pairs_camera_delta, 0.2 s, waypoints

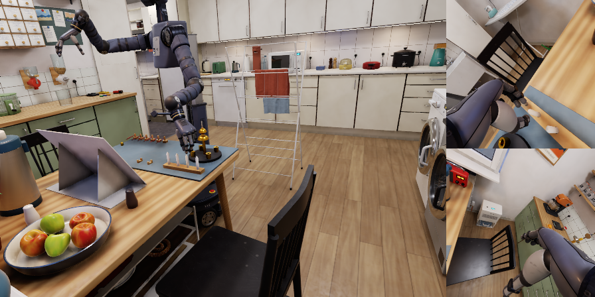R -874 -547 1494, 7 93 36, -84 25 -48, 96, tips 15 -12 123, 21 106 124, 4 106 125, -13 107 122, -28 104 102. L -168 3 1171, 7 93 36, -60 -25 77, 23, tips 15 -28 125, 24 -65 125, 6 -65 125, -10 -40 66, -21 -39 59. Base. Camera 1270, -7 -93 -35

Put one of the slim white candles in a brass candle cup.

R: position x=+0 y=+0 z=+0 | L: position x=-1 y=+2 z=+0 rotation rx=-0.3 ry=+0.0 rz=+0.1 grip=-1 thumb thumb_x=+0 thumb_y=-1 thumb_z=+0 index index_x=+0 index_y=+0 index_z=+0 middle middle_x=+0 middle_y=+0 middle_z=+0 ring ring_x=+0 ring_y=-1 ring_z=+0 little little_x=+0 little_y=+0 little_z=+0 | base forward=+0 left=+0 turn_left=+0.0
